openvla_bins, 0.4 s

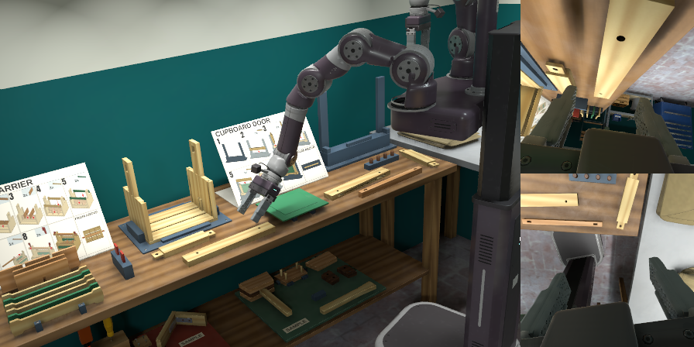R 581 -456 1895, 9 92 38, 68 -34 65, 94. L -37 130 1656, -53 84 -8, 56 28 -78, 70. Base. Camera 832, -9 -92 -38

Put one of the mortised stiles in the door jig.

128 128 128 128 128 128 255 131 138 131 128 128 128 190 128 128 128
